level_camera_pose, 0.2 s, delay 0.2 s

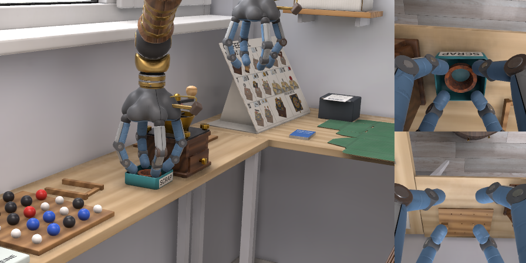R 158 213 1742, 0 100 0, -94 0 -33, 69, tips 0 -44 179, 45 0 179, 0 44 179, -45 0 179. L -91 419 1433, 0 100 0, 36 0 -93, 57, tips 0 38 179, 38 1 179, 0 -38 179, -38 0 179. Camera 461, 1 23 97, 100 -4 0
R539553686500600500406500467069t500500500i500500500m500500500r500500500 L477605608500600500536500407057t500500500i500500500m500500500r500500500

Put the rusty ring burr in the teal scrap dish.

L477593606500600500536500407066t500506500i507499500m499493500r494500500
